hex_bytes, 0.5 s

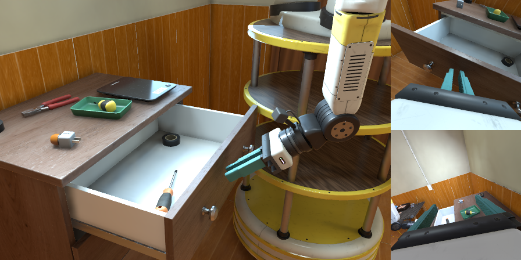R -105 74 1111, -40 19 -90, -91 6 42, 110. L 88 443 666, -80 59 12, 15 1 99, 17. Camera 547, 0 44 90, 100 0 0

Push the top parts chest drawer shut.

8007FF7FD7FF80080000099F8A5A2D7EF8207EAD88
